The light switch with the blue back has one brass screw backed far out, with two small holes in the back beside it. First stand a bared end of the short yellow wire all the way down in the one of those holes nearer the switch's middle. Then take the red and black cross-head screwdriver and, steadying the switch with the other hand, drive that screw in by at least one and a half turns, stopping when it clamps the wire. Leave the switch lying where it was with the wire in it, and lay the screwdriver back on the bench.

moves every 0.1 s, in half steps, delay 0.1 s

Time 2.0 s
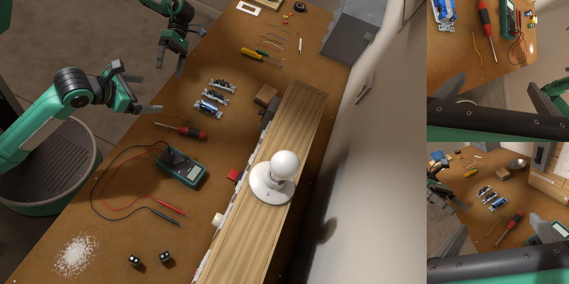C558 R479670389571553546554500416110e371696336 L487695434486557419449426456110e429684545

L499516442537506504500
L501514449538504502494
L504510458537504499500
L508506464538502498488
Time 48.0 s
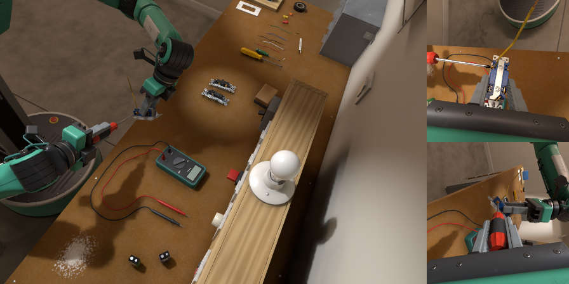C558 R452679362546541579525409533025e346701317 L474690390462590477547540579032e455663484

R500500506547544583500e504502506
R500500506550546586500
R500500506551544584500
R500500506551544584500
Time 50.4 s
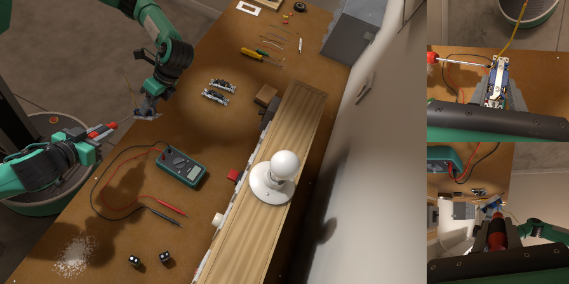C558 R452679362546541579412508547025e344698314 L474690390462590477547540579032e455663484

R493496495
R488490487
R490490487e500500500
hold
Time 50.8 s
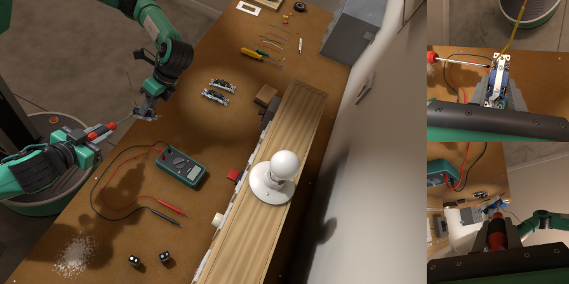C558 R452679361546541579415497552025e343698313 L474690390462589476547541579032e455663484

hold
hold
R487488484
R476478463 L497496501504494501500
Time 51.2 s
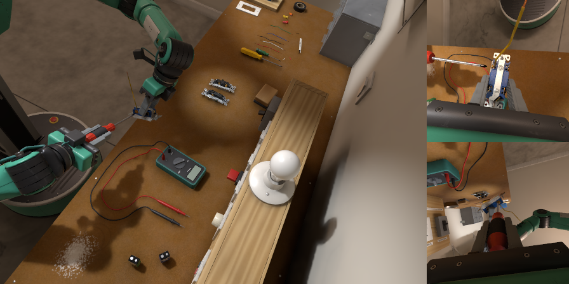C558 R451678360546541579415497552025e342698312 L474690390462589476546541579032e455663484

R463468440 L496496500517460511500
R457462429 L496498500531424519500
R459460430500498500500 L499498502540406524500
R470466441502494501500 L499498502540404524500
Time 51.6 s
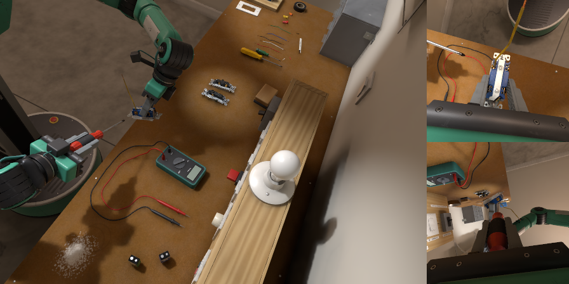C558 R443671347547541579415497552025e336693305 L474690390462589476511530595032e455663484

R492476460503488503500 L499498502540404524500
R517486483504484506500e551480507 L499498504539404526500
R544498509505478509500e583480524 L499498504539404526500
R563508527507472509500 L500498504542402525500
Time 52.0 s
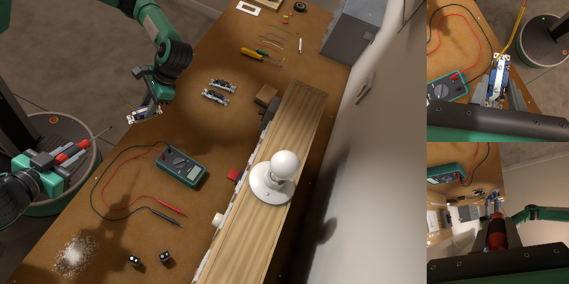C558 R442667339540540583411494545025e340690304 L474689390462589476450502586032e455663484

R570510534509470510500 L499498502542404525500
R568510533509472510500 L497496501539404526500
R555508530505476509500 L497496503540402524500
R540504524502480501500 L497496503542402525500e498502493
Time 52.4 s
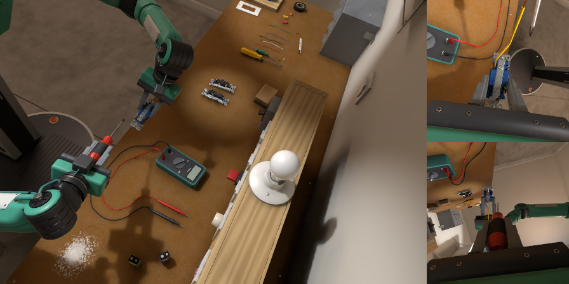C558 R457670345518535592404485524025e361683312 L474690389462589476409469529032e456662484

R521500513498478467500 L497496503542404525500
R505500504495472431500 L496498500542404525500
R498498499493468413500 L497498501542404525500
R496498500492468411500 L499498502538410524500
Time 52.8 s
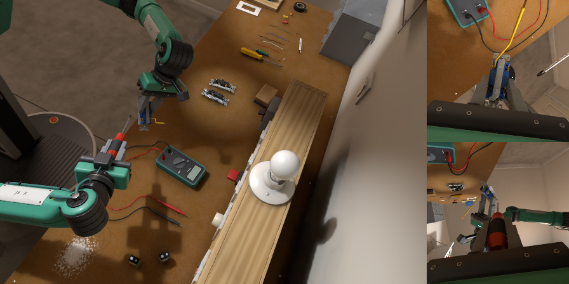C558 R463671348509534594401507507025e370678317 L474690390462590477423455454032e456662484

R497498503492468411500 L515500512523440507500
R499498504492468411500e511504515 L534502524509474488500
R499496504493466409500 L554506538501490477500
R497498503492466411500e507494503 L567508548501492470500
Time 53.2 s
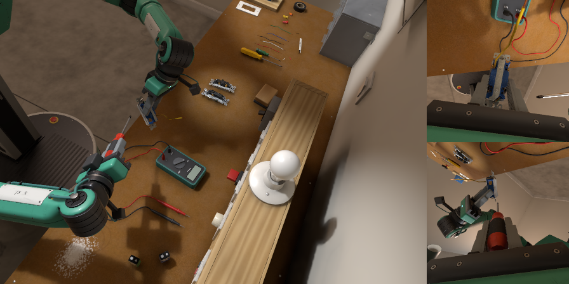C558 R463671348509534593427566483025e371679319 L477690392468592476456463418032e456661487

R497498501492466411500 L572512552502492467500
R498496499494468412500 L571512549502492467500
R497498501495468410500 L571514549501492466500
R496498500494468416500 L571518549501492466500
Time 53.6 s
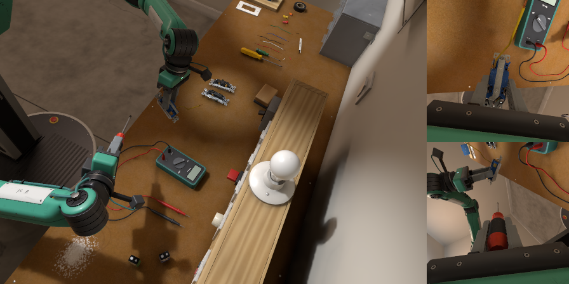C558 R463671348509534594488594467025e372679320 L492693402490597476454474415032e457659496

R497498501495480447500 L571522549502492467500
R497496501497492480500 L570524547502492467500
L568526546501492466500
L564528545501492466500
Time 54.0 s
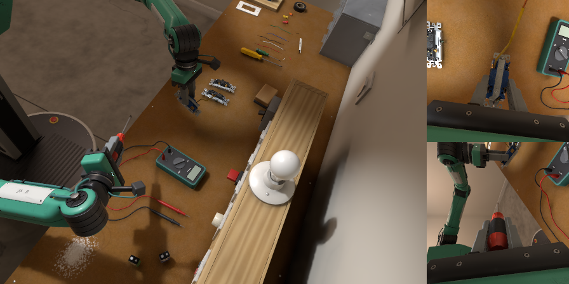C558 R463671348509534594531588465025e372680320 L508698412516596477454487412032e456659505

L557532542502494468500
L550536537502494473500
L537544527501494481500
L523550518501496487500
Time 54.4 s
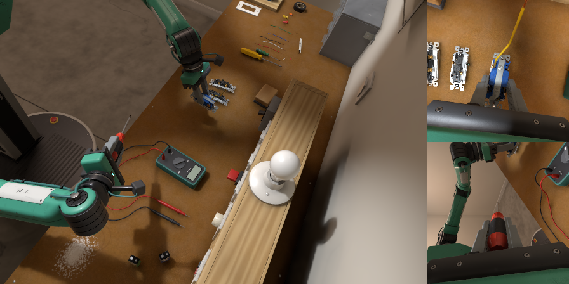C558 R463671348509534594531588465025e372679320 L521705420538590479457498410032e454662512

L510548508
L501536503
L496520499
L496504499
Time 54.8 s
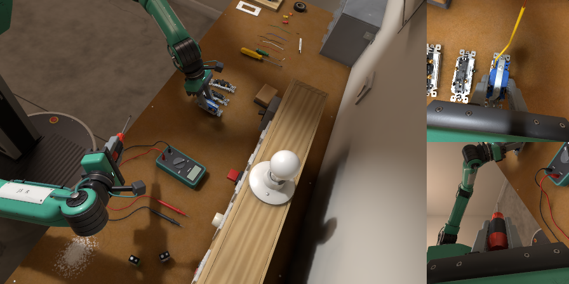C558 R463671348509534594531588465025e372679320 L525716423543588480458500409032e453666513

hold
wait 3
R496498500 L496496499
hold
hold
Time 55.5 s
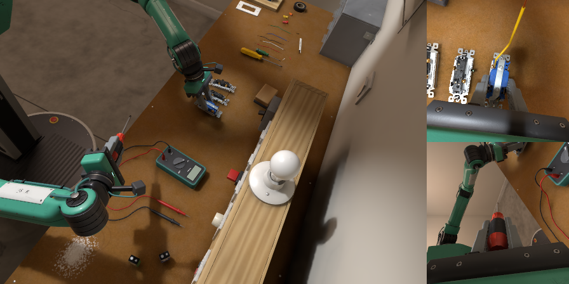C558 R463671348509534594531588465025e372680320 L525717423543588480458500409032e453667513

hold
L497504501503496493500
L497512503503492488500
L497510501501494492500
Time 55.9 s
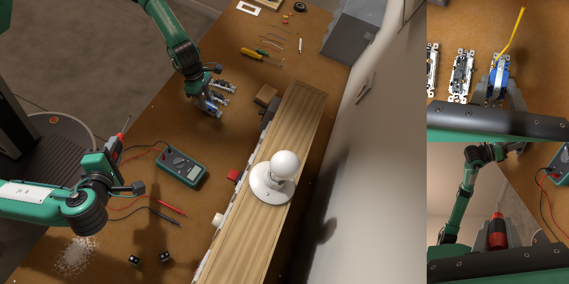C558 R462671348509534594531588465025e372680320 L525717422545588481459501409032e453667513

L499504502501498496511
hold
hold
hold
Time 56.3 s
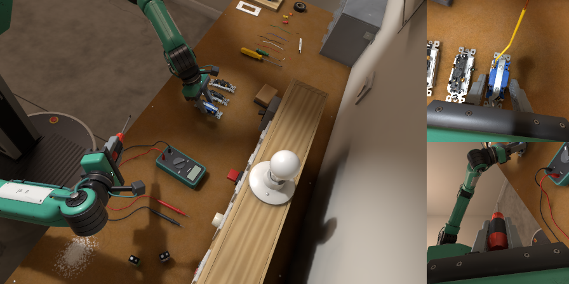C558 R462671348509534594531588465025e372680320 L525719423549586484462504408043e452668513

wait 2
R498504521 L485476505
R500514543 L471454508
R501522569 L458440509499506497500
R504526583 L449442510498512495500
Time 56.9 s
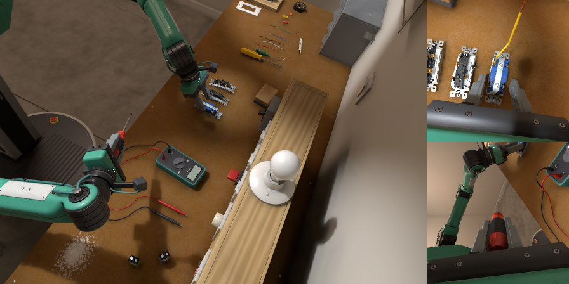C558 R463673352508534593531588465025e372682322 L522714423549586483462504408043e452666515

R504530592 L447450505497522492500
R504532592 L446460500497530490500
R503532589 L447470498498532488500
R503530589 L446472496496534488500
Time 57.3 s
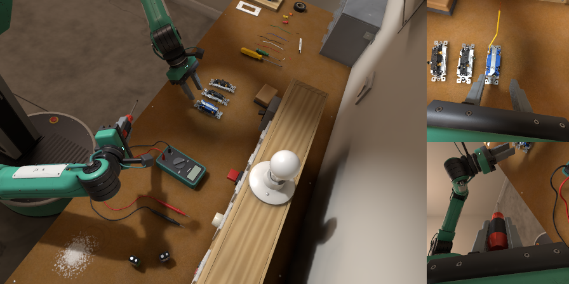C558 R465679371508535593531588464025e372689328 L511704425550583475449505414043e450663525

R504530588501500498500 L444474495494536487500
R505528586 L443472497494536487500
R504524572 L443472497497534486500
R500518554e506516533 L444474495497534486497
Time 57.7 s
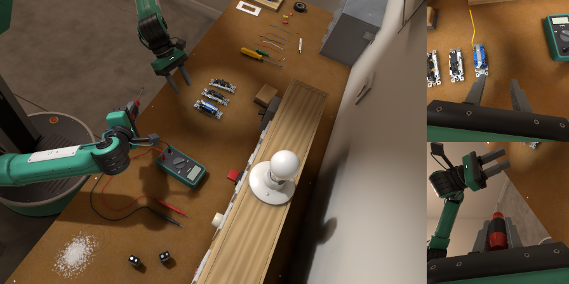C558 R466686389508534594531588465025e373694336 L500698424550576459429509430043e447662535

R498508527 L444474495496536488500
R497502507 L444472495496536488500
L442472494496536488500
L439474495496536488495
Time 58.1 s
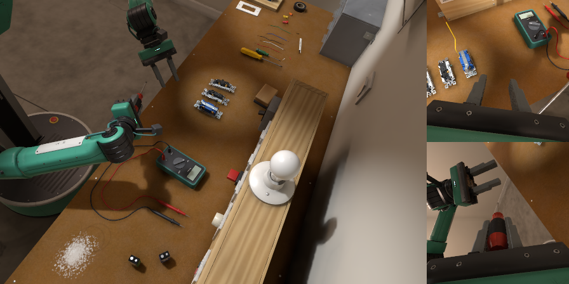C558 R467689397509534594531588465025e373697341 L489693424545570445415515449040e443659544

L441472498494534487500
L442472499494534487500
L441472496497536486500
L442474494497536486495
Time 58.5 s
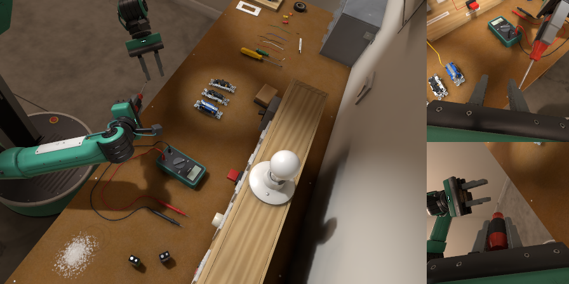C558 R467689397509534594531588465025e373697341 L475687423535564431406524475035e438655553

L445480491496532488500
L454488486497528490500e499490504
L474504473498520495500e511502483
R498498499 L492518465499510497500e518516471
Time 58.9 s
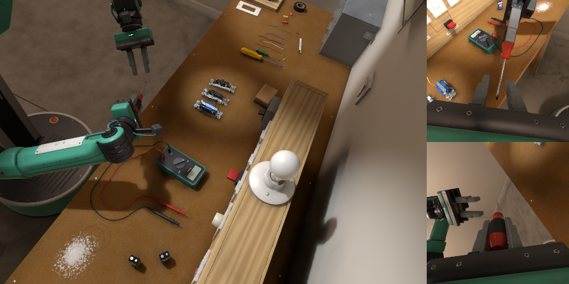C558 R467689397509534594531588465025e373697341 L465684421524560424405532495030e437654554

L500516474e515516474
Le506506490
L497498501
hold
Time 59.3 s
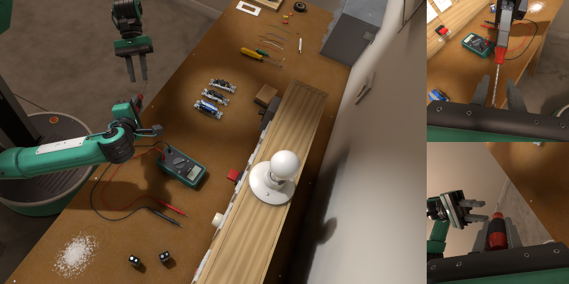C558 R467689397509534594531588465025e373697341 L465686417522559423405532497030e439656551

L498502495500500500494
L506522468
L513540445
L509532454
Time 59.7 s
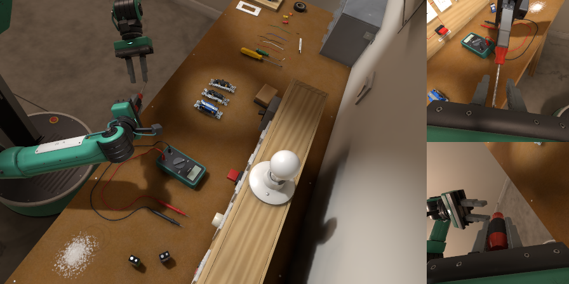C558 R467689397509534594531588465025e373697341 L466688415522559423405532497030e440657549

L503512482
L496498499
hold
hold
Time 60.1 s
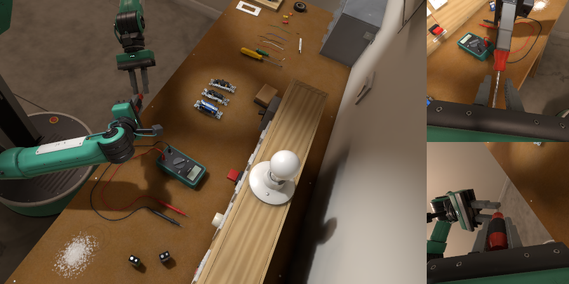C558 R467689397509534594531588465025e373697341 L468693409522559423405532497024e442661543

L499498497500500500476
hold
L496498499
hold
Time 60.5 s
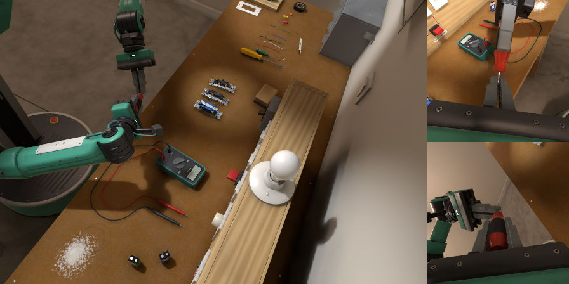C558 R467689397509534594531588465025e373697341 L468693409522559423405532497004e442661543

hold
hold
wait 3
L494500498
hold
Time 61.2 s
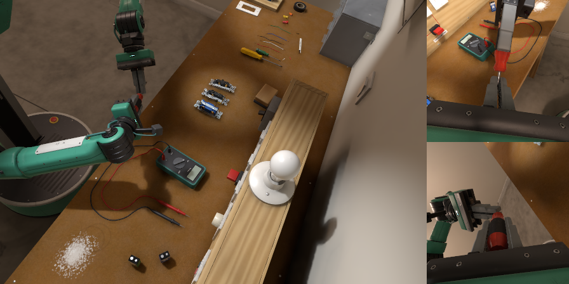C558 R467689397509534593531588465025e373697341 L468693409523559423405532497004e442661543

hold
hold
R497496501502500501530
hold
L496498499
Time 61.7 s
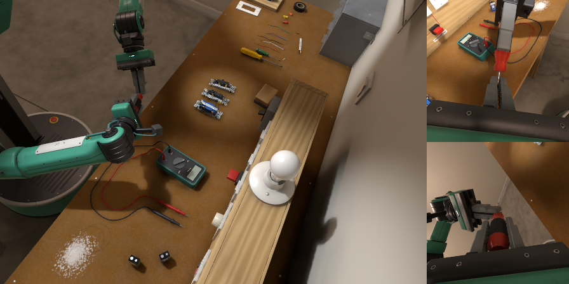C558 R467689397508534594531588465040e373697341 L467693409522559423405532497004e442661543

hold
R495494485
R493486463
R491476436500502500500 L501498498500496500500
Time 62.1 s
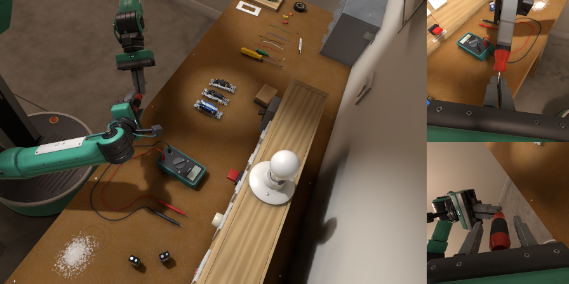C558 R467688395508534594531589465055e373696340 L467693409522559423405532497004e443661543

R489468414 L504500495501490503500
R482462405500506500505 L510504491502480507500
R476462409498514499500e471494454 L520506488500470511500
R466466418500522500511 L524508488502466512500
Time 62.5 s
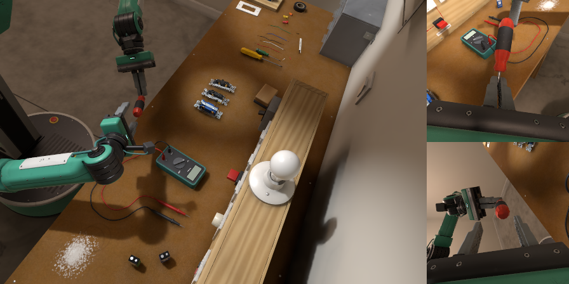C558 R464681375514534593529588463060e369693329 L470694407529561427405527485004e443664540

R457466425501530498500 L526510489502464512500e514520460
R453468428501534498508 L524510488501462513500
R450468431500536500500 L523508490501462513500
R456472437502534501505 L523510490501464513500
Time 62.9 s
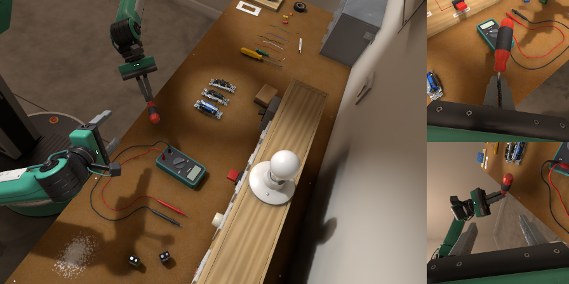C558 R456675361533534588521588458075e357697321 L476696405540566436409519463004e445668534

R463476451503526499500 L523510490502464512500
R478484470500516500500e470510490 L523510490502464512500
R490492487500508500500e490504498 L525510491503464514500
Re501502503 L524510492503464514500
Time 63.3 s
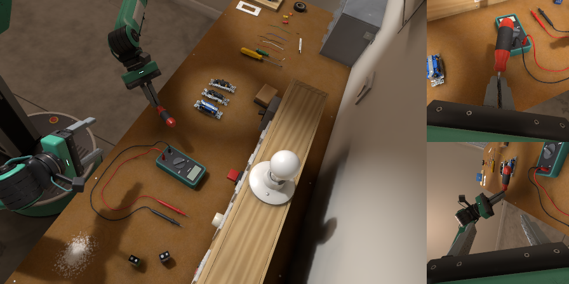C558 R449671352548534581513588455080e344700315 L481699403549571449421511440004e447672524

L523510492502464512500
L521510491502464512500
L521508491501464513500
L521508491501462513500
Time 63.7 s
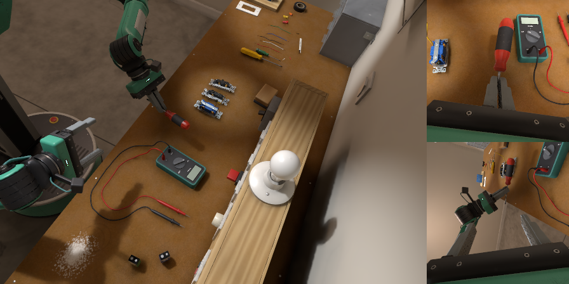C558 R449671352548534581513588455080e344700315 L487702401553577464439505421004e449675513

L521510491502462512500
R497498501 L520514493502466512500
L517516494502468512500
L516522493502468512500
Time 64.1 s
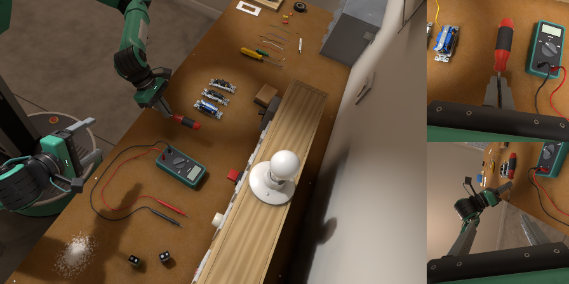C558 R449671352548534581513588455080e344700315 L492706399552584481464501407004e450677499

L516528493501470509500
L512544496502478507500
L504566500500488504500
L499566502
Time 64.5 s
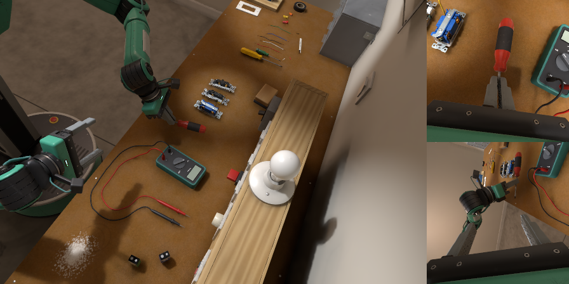C558 R449671352548534581513588455080e344700315 L495714397549587490479501402004e449679493

L499544502
L497520501
L497506501
L499502502501500498522
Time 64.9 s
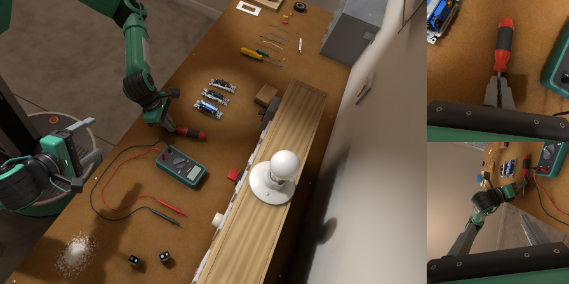C558 R449671352548534581513588455080e344700315 L495722397549587490480500402004e447683493

hold
hold
hold
hold
hold
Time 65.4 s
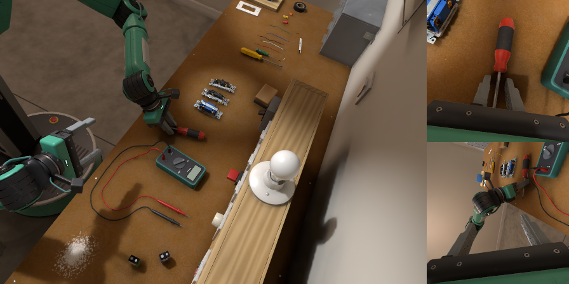C558 R449671352548534581513588455080e344700315 L495723397549587491480501402026e447683493

hold
hold
R499498502 L500498504
hold
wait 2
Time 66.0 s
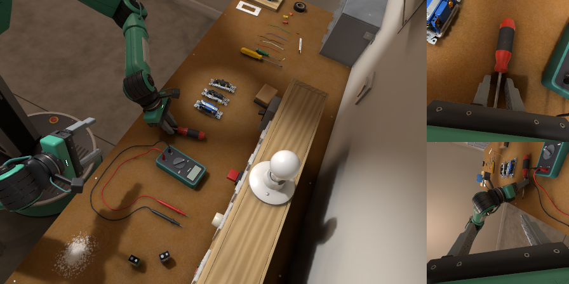C558 R449671352548534581513588455080e344700315 L495723398549587491480501402026e447683493

L479464505
L458430509500500500519
L445416513
L441422518500500500540e515472512
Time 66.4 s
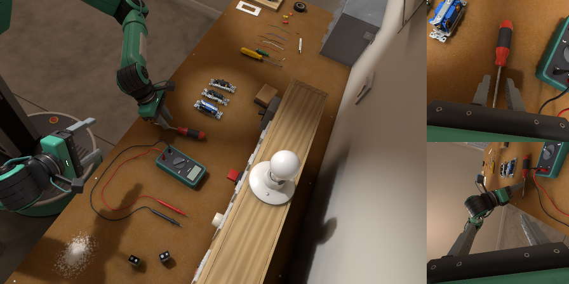C558 R449671352548534581513588455080e344700315 L490714399549586490480500402038e448682494

L439426519499500502525e522452515
L441430518e526442515
L461456512e517460507
L483484506
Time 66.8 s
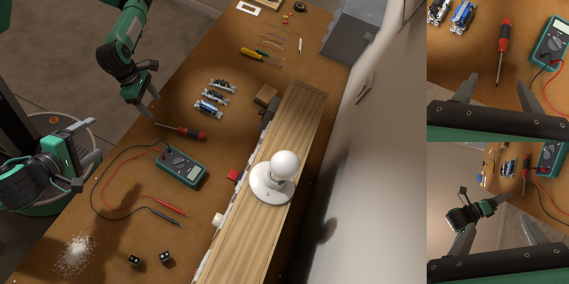C558 R449671352548534581513588455080e344700315 L478699402549586490480500402070e452673498

R499498502
hold
hold
hold
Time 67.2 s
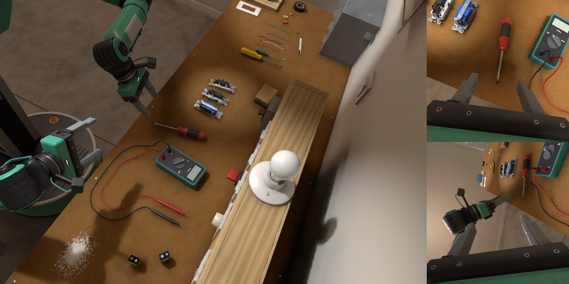C558 R449671352548534581513588455080e344700315 L477699403549587490480500402070e453671498

hold
hold
L499498502
hold
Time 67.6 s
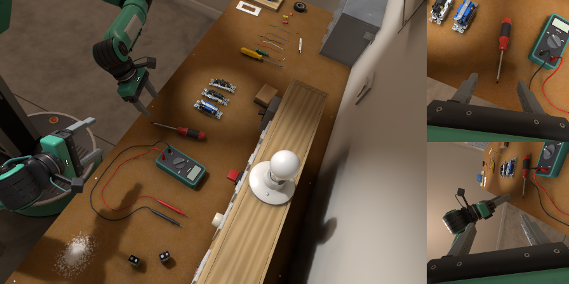C558 R449671352548534581513588455080e344700315 L477699403549587490480500402070e453671498

hold
hold
hold
hold
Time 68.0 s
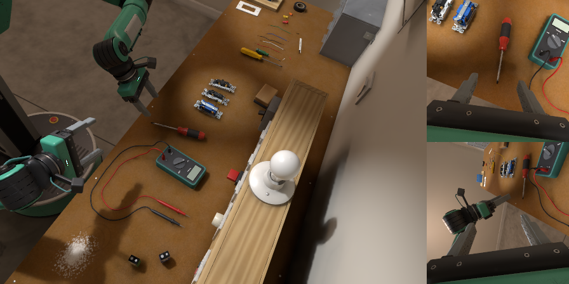C558 R449671352548534581513588455080e344700315 L477699403549587490480500402070e453671499

done
